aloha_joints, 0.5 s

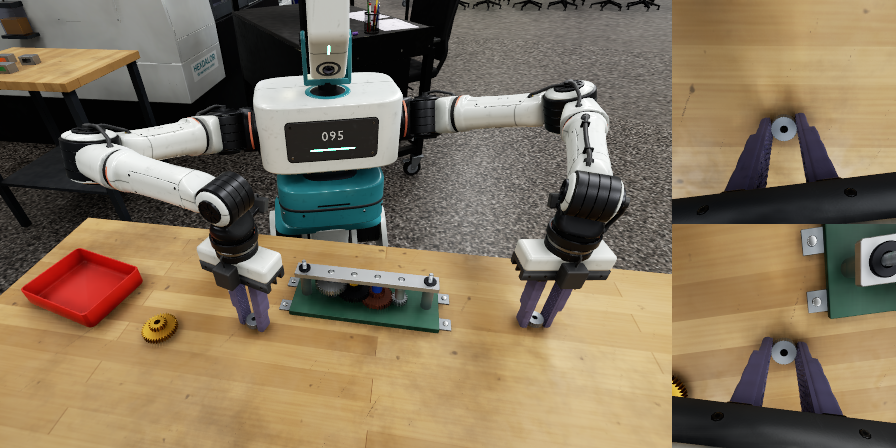R joints 109 40 -100 98 -75 90 -90, 469 -183 16, 0 0 -100, 54 84 0, 28. L joints 115 44 -115 79 109 -87 22, 534 309 14, 0 0 -100, 14 99 0, 29. Torso joints 216. Base. Camera 923 -80 568, -79 8 -61, 12 99 -2
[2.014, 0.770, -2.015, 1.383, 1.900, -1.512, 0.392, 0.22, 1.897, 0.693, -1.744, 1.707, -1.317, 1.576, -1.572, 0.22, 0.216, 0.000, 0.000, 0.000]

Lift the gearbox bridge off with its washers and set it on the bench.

[2.021, 0.769, -2.011, 1.379, 1.903, -1.523, 0.391, 0.36, 1.903, 0.692, -1.740, 1.704, -1.312, 1.584, -1.574, 0.36, 0.216, 0.000, 0.000, 0.000]
